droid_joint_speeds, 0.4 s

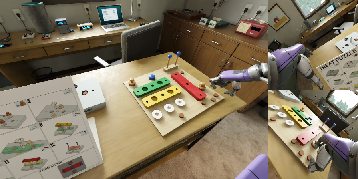R joints 126 114 -107 90 119 -51 -54, 322 -581 46, 0 0 -100, 96 29 1, 21, tips 17 22 106, 17 72 107, 7 43 74, -10 40 66. L joints 142 82 -70 105 89 -95 23, 453 398 348, 0 0 -100, -100 0 0, 96, tips 15 12 123, 21 -106 124, 4 -106 125, -13 -107 122. Torso joints 361. Base. Head -27 45. Camera 178 -37 442, 62 -32 -71, -46 -89 0

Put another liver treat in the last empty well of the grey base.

[0.00, -0.02, -0.09, -0.03, 0.03, 0.08, -0.05, 0.78, 0.000, 0.000, 0.000, 0.000, 0.000, 0.000, 0.000, 0.000, 0.000, 0.000, 0.000, 0.000, 0.00, 0.00, 0.00, 0.00, 0.00, 0.00, 0.00, 0.00, 0.000, 0.000, 0.000, 0.000, 0.000, 0.000, 0.000, 0.000, 0.000, 0.000, 0.000, 0.000, 0.000, 0.000, 0.000, 0.000, 0.00, 0.00]
